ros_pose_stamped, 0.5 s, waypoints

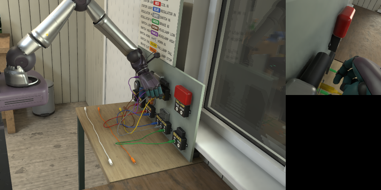R 631 -213 212, 36 -4 -93, -11 -99 0, 13, tips 19 26 107, 18 64 108, 6 43 74, -10 40 64, -22 39 59. Base. Camera -86 -1220 742, 49 78 -39, 86 -50 7
pose: {position: {x: 0.6312, y: -0.2131, z: 0.2116}, orientation: {x: 0.981, y: -0.053, z: 0.186, w: 0.012}}
gripper: {position: 0.0126}
thumb: {thumb_x: 0.0194, thumb_y: 0.0260, thumb_z: 0.1067}
index: {index_x: 0.0176, index_y: 0.0639, index_z: 0.1079}
middle: {middle_x: 0.0062, middle_y: 0.0434, middle_z: 0.0735}
ring: {ring_x: -0.0097, ring_y: 0.0403, ring_z: 0.0640}
little: {little_x: -0.0216, little_y: 0.0395, little_z: 0.0587}
base: {forward: 0.0000, left: 0.0000, turn_left: 0.000}

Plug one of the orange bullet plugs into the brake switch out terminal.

pose: {position: {x: 0.5774, y: -0.2134, z: 0.2243}, orientation: {x: 0.972, y: -0.136, z: 0.186, w: 0.035}}
gripper: {position: 0.0108}
thumb: {thumb_x: 0.0174, thumb_y: 0.0290, thumb_z: 0.1067}
index: {index_x: 0.0176, index_y: 0.0649, index_z: 0.1079}
middle: {middle_x: 0.0061, middle_y: 0.0430, middle_z: 0.0733}
ring: {ring_x: -0.0097, ring_y: 0.0403, ring_z: 0.0661}
little: {little_x: -0.0209, little_y: 0.0390, little_z: 0.0596}
base: {forward: 0.0001, left: 0.0000, turn_left: 0.000}
